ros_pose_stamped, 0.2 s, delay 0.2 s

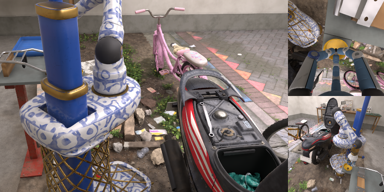R 190 447 68, -1 0 -100, 83 56 0, 8, tips 0 -11 146, 10 6 145, -11 6 145. Base. Camera -696 -799 705, 68 55 -49, 64 -77 3
pose: {position: {x: 0.1898, y: 0.4475, z: 0.0683}, orientation: {x: -0.468, y: -0.884, z: 0.001, w: 0.002}}
gripper: {position: 0.0079}
thumb: {thumb_x: 0.0000, thumb_y: -0.0113, thumb_z: 0.1456}
index: {index_x: 0.0103, index_y: 0.0062, index_z: 0.1454}
middle: {middle_x: -0.0107, middle_y: 0.0065, middle_z: 0.1452}
base: {forward: 0.0000, left: 0.0000, turn_left: 0.000}

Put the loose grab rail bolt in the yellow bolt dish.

pose: {position: {x: 0.1895, y: 0.4467, z: 0.0431}, orientation: {x: -0.468, y: -0.884, z: 0.002, w: 0.002}}
gripper: {position: 0.0000}
thumb: {thumb_x: 0.0000, thumb_y: -0.0051, thumb_z: 0.1426}
index: {index_x: 0.0023, index_y: 0.0001, index_z: 0.1404}
middle: {middle_x: -0.0043, middle_y: 0.0050, middle_z: 0.1421}
